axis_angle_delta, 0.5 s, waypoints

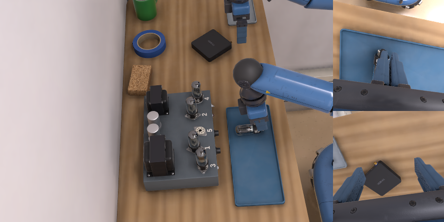R 508 -289 117, 0 0 -100, 0 100 0, 94. L 483 42 54, -18 0 -98, 0 100 0, 7. Camera 635 886 1217, 8 -62 -78, -99 2 -11

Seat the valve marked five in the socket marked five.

right position: 0.0 0.0 0.0
left position: 3.6 -1.3 1.3; rotation: 0.02 1.00 0.00 5.3; gripper: 4.3
